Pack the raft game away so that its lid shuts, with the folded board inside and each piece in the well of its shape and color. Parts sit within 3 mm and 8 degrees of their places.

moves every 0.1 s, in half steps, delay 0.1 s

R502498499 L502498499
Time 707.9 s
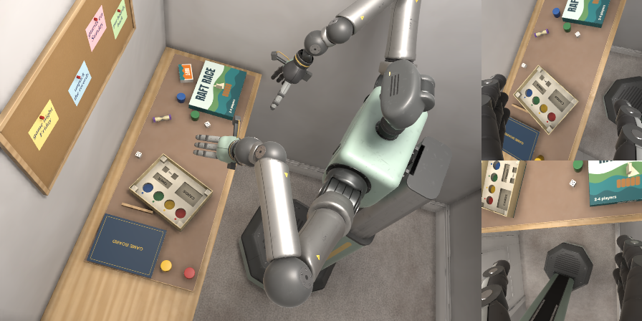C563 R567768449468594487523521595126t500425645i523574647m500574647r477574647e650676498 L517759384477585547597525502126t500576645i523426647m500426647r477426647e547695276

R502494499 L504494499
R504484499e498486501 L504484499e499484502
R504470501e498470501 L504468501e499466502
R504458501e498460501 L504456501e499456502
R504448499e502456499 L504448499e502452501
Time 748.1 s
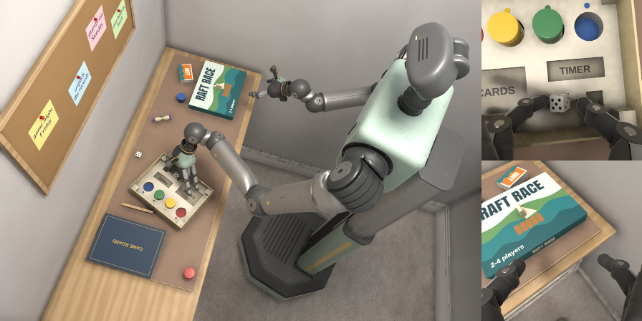C563 R564822494451571551572500569090t500445645i523601631m500553647r477601631e677784469 L481842398473593474431500572032t500527645i523398630m500477646r477399631e552780350

Lt500481494i500507506m500526489r500506505
Lt500501501i500498498m500494502r500498498
L500494500m500490503r500497497
Lt500505502i500496496m500488503
Lt500503501i500496496m500493502
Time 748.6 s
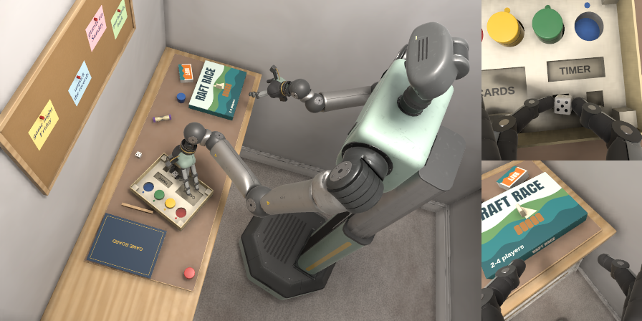C563 R564822494451571551572500569090t500445645i523601631m500553647r477601631e677784469 L481842398473593474431500572025t500522644i523400632m500480646r477399630e552780350

Lm500498501
Li500498498m500501500
L502498499502500499500
L503496497512498497500
L505494497521498492500
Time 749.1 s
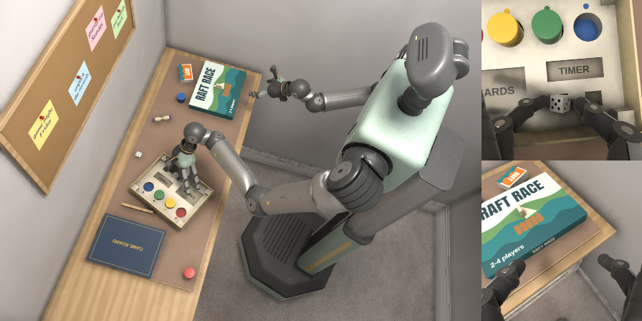C563 R564822494451571551572500569090t500445645i523601631m500553647r477601631e677784469 L481842398474593475431500572030t500524645i523402633m500477647r477398629e553781349

L505494495530496490500i500497498
L505494495532496489500
L504496493531496492500i500496496
L504498493527496493500i500497497
L505500495515498496500
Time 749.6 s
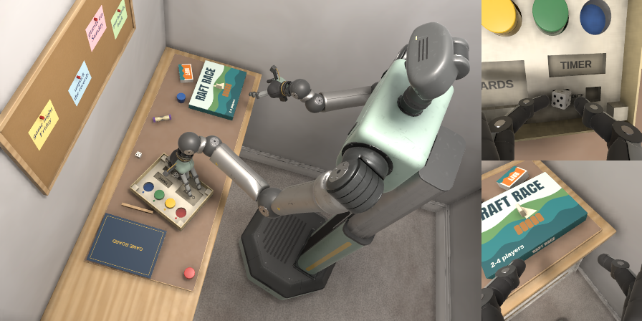C563 R564822494451571551572500569090t500445645i523601631m500553647r477601631e677784469 L482841398483598501427487567030t500524645i523400631m500477647r477398629e566786353

L501498498
L499498498500500500500i500499499
hold
hold
hold
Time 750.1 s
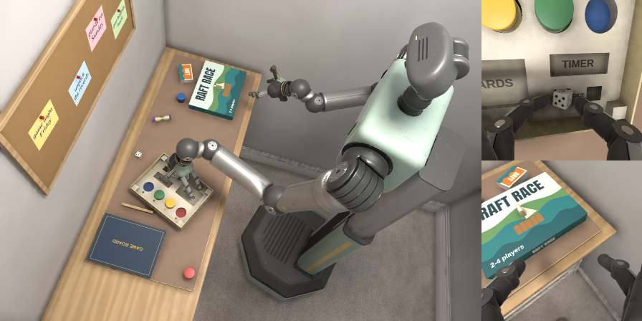C563 R564822494451571551572500569090t500445645i523601631m500553647r477601631e677784469 L482841397484599505427485566030t500524645i523398629m500477647r477398629e567786354

L499498498t500498500m500502500
Lt500495500m500505500
hold
Lt500495500m500505500
Lt500495500m500505500
Lt500498499i500501501m500503499r500500501
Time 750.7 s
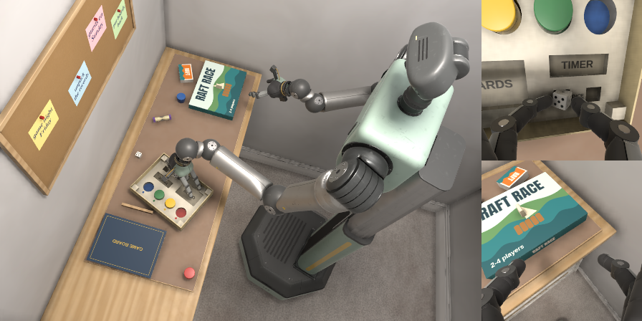C563 R564822494451571551572500569090t500445645i523601631m500553647r477601631e677784469 L482841397484599505427485566019t500519645i523398629m500483647r477398629e567786354

Lt500496499i500504504m500507498r500504504
Lt500496499i500506505r500506505
Li500506505r500507506
Lt500497499i500506505m500504499r500505504
Lt500497499i500506505r500505504
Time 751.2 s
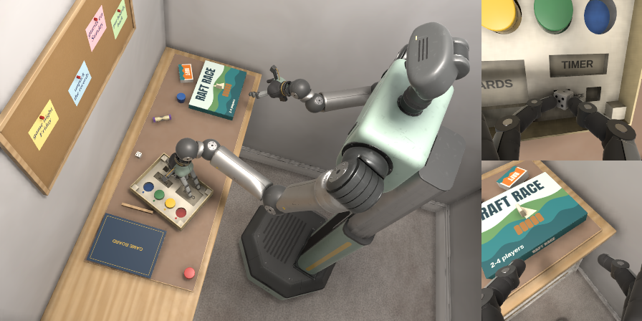C563 R564822494451571551572500569090t500445645i523601631m500553647r477601631e677784469 L482841397484599505427485566012t500516644i523403634m500487645r477403634e567786354

Li500506504
Li500502501
Li500499499r500501500
Lt500499500m500501500r500499500
Lt500501500i500499500m500499500r500499499
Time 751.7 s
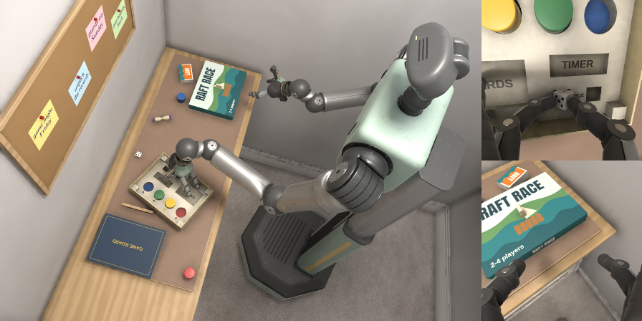C563 R564822494451571551572500569090t500445645i523601631m500553647r477601631e677784469 L482841397484599505427485566012t500516644i523407637m500487646r477407637e567786354

hold
Lt500502500i500500501m500499500
Lt500502500m500498500
Lt500504500m500496500
Lt500505500i500497497m500494500r500497498
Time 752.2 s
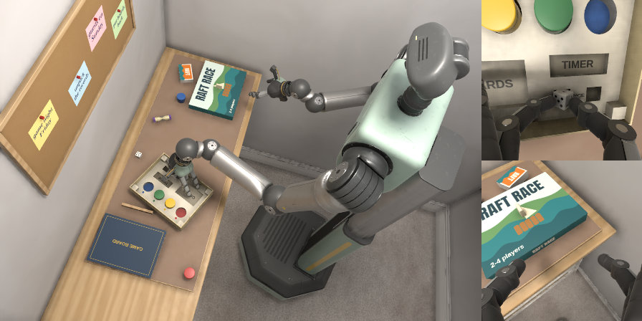C563 R564822494451571551572500569090t500445645i523601631m500553647r477601631e677784469 L482841397484599505427485566016t500518644i523407637m500485646r477406636e567786354

Lt500505500i500495496m500494500r500494496
Li500496497m500496501r500494495
L502498499499500498500i500495496m500497501r500495496
L501496502491500490500
L499494502483500482500i500496497
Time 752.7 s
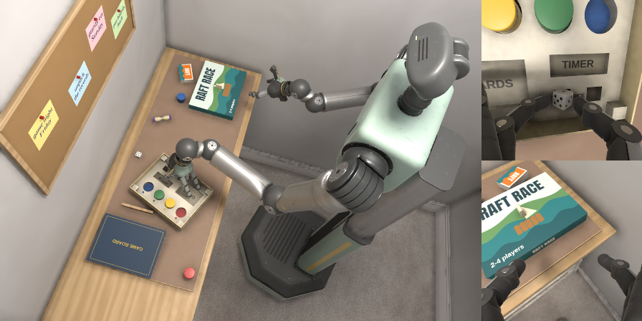C563 R564822494451571551572500569090t500445645i523601631m500553647r477601631e677784469 L482841397486599504427487567026t500523644i523405635m500479647r477401632e564785354

L496492501480500478500t500501501i500496496r500498498
L496494501480502478500
L499494498488502487500i500496497r500499499
L501496498497500495500
hold
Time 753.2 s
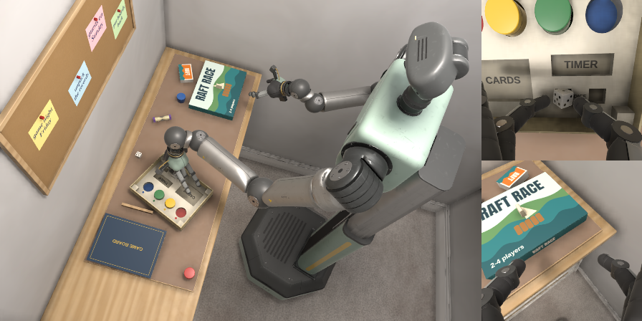C563 R564822494451571551572500569090t500445645i523601631m500553647r477601631e677784469 L482841398501599489427508568028t500524645i523403634m500478647r477398630e553779357

Li500496496
Li500496496
hold
L502500501i500498498
hold
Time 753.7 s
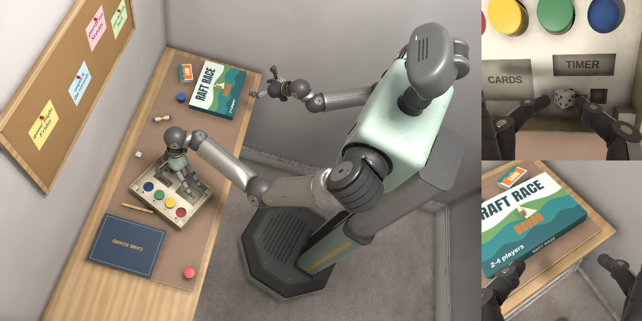C563 R564822494451571551572500569090t500445645i523601631m500553647r477601631e677784469 L482840398501599489427509568028t500524645i523402633m500478647r477398629e553778357

hold
Li500494495
hold
hold
L497500503503500505500
